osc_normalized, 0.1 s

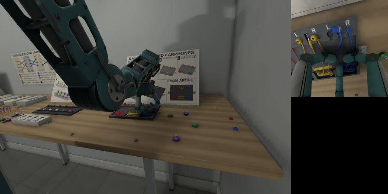R 306 374 8, 0 0 -100, 28 -96 0, 22, tips 0 -19 137, 17 10 137, -16 9 137. Base. Camera 195 -172 255, 20 93 -30, 97 -24 -10

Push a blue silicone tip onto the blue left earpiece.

[0.000, 0.000, 0.000, 0.000, 0.000, 0.000, 0.71, 0.000, 0.000, 0.000, 0.000, 0.000, 0.000, 0.000, 0.000, 0.000, 0.000, 0.000, 0.000]
